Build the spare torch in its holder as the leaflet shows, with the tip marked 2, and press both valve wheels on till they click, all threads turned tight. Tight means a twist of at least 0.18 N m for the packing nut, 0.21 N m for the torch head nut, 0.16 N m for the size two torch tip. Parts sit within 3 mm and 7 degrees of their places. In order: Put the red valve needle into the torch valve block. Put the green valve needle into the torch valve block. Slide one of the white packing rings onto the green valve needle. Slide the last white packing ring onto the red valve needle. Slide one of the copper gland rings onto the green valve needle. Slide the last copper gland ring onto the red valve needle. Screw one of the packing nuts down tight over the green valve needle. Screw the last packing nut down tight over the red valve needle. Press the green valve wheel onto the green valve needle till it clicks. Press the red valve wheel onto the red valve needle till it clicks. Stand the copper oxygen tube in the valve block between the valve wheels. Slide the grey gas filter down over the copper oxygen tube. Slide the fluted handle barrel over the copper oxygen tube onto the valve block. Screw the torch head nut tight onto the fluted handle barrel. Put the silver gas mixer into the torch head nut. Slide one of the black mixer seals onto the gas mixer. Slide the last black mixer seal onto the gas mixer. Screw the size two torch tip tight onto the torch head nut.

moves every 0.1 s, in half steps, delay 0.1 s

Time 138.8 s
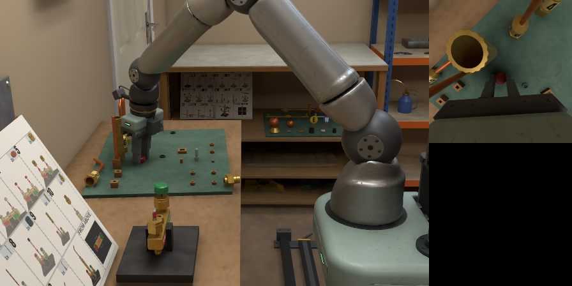C520 R453628583488599508555500584023e520519532

R508422453
R514422425
R518436404
R519450393
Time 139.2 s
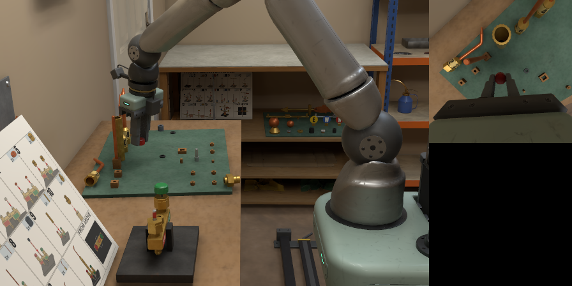C520 R455612571488599509555500584023e531510522

R521458388
R519464387
R520468384
R520470384
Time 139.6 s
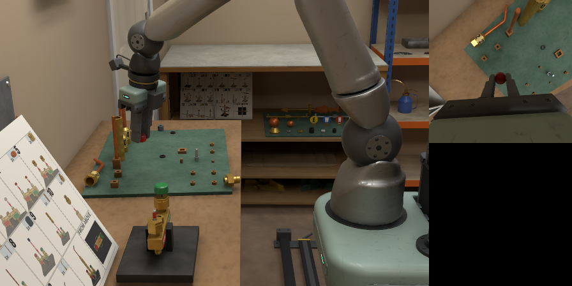C520 R459603546488599509555499584023e544503512

R520470384
R521472383
R521472383
R520472384
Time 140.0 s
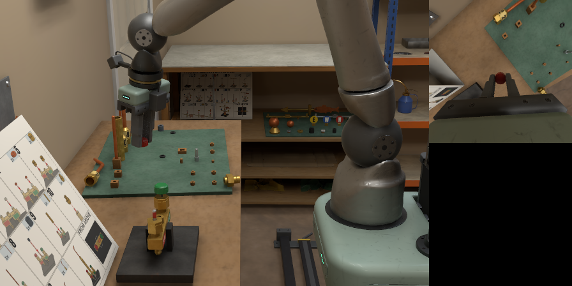C520 R463596519488599509555499584023e553500507

R520472384
R521474383
R520476381
R520482381
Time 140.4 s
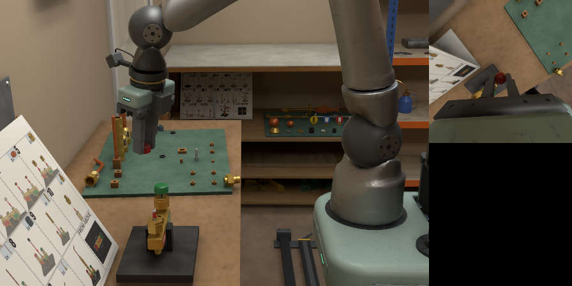C520 R468590493488599509555499584023e557499504

R521492383
R519516390498498501500
R515538403
R511554437
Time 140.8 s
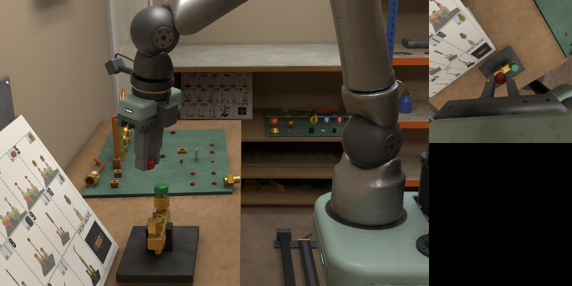C520 R472593466488599508554500584023e555501498

R506556472
R502538493
R500516500
hold
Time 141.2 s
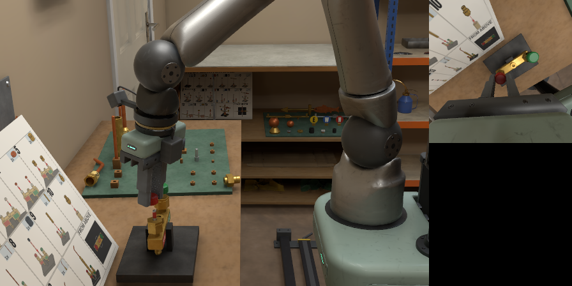C520 R473601462488599508554500584023e551502495

hold
hold
R500500500
R503502497
R506504495
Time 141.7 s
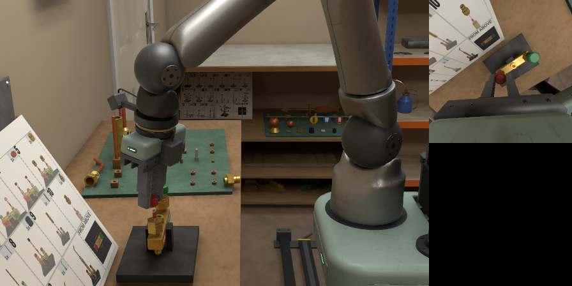C520 R473601462488599508554500584023e551502495

R508504494499500498500
R506506495
R504508499
R502508499
